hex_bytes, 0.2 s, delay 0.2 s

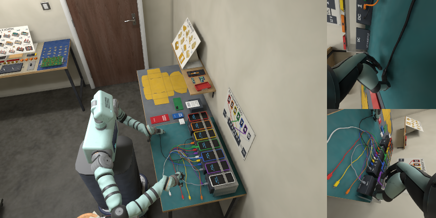R 78 1410 648, 56 82 -11, 19 0 98, 11, tips 15 23 91, 14 56 92, 6 37 63. L -86 1631 1189, -6 85 52, -99 0 -11, 10, tips 15 -23 90, 15 -55 91, 5 -37 62. Base. Camera 1635, -3 75 67, 100 3 0

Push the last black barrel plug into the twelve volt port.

800800800800800800DEB8008008008008008008008008008047FA7FF8627FF7E3F727FF7E77FF8008287FF800800800800800800
